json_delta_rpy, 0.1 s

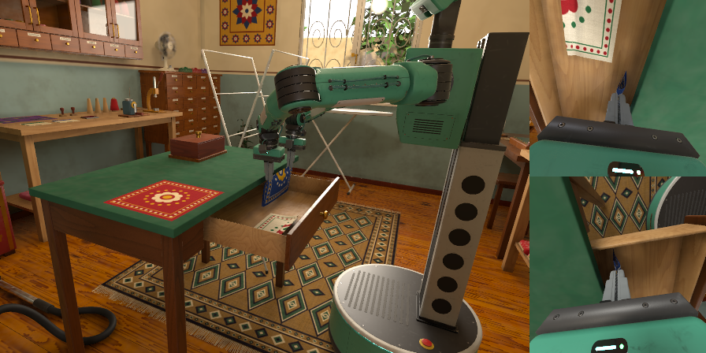R 545 -8 789, 0 11 -99, -100 -1 0, 2. L 548 212 791, 0 -13 -99, 100 0 0, 2. Base. Camera 91 1273 1148, 39 -87 -29, -91 -42 4

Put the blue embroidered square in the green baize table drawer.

{"right": {"position": {"x": -6.3, "y": -0.2, "z": -3.1}, "grip": 0.00}, "left": {"position": {"x": -6.6, "y": -0.3, "z": -3.3}, "grip": 0.01}}
